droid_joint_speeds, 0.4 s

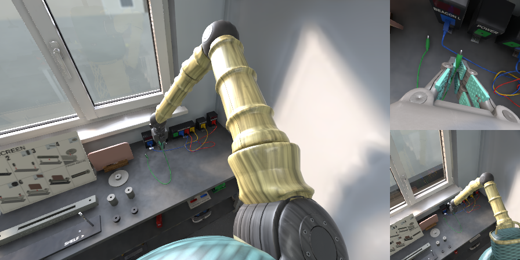R joints 119 35 15 99 -80 -27 63, 769 -404 103, 20 -5 -98, -27 -96 -1, 9. Torso joints 748. Camera 110 -58 844, 54 -53 -66, -70 -72 0

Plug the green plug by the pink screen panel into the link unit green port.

[-0.20, 0.38, 0.25, -0.44, 0.53, -0.48, -0.94, 1.00, 0.001]
